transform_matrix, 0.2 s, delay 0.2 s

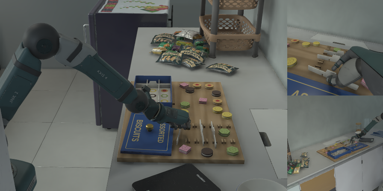R 374 -552 48, 54 -14 -83, -12 -99 9, 9, tips 15 30 125, 15 63 125, 7 44 74. Base. Camera -873 -536 783, 89 8 -44, 9 -100 -1
matrix: 0.834 -0.124 0.538 0.374 -0.055 -0.988 -0.143 -0.552 0.549 0.089 -0.831 0.048; gripper: 0.009; thumb: 0.015 0.030 0.125; index: 0.015 0.063 0.125; middle: 0.007 0.044 0.074
base: 0.000 0.000 0.000

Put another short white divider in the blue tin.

matrix: 0.835 -0.126 0.536 0.374 -0.057 -0.988 -0.144 -0.552 0.547 0.090 -0.832 0.048; gripper: 0.000; thumb: 0.015 0.038 0.125; index: 0.016 0.055 0.126; middle: 0.007 0.043 0.074
